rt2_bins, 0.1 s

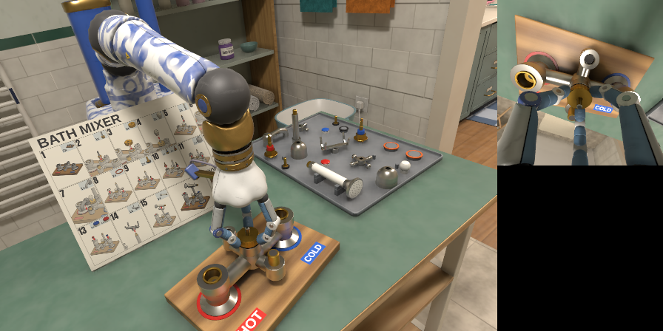R 700 -20 107, 1 0 -100, 3 100 0, 33, tips 0 -25 146, 21 13 146, -20 12 146. Base. Camera 1070 -211 498, -74 43 -52, 56 82 -13

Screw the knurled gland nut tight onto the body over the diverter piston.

0 128 128 128 128 128 89 222 128 128 128 128 128 128 128 128 128 128 128 128
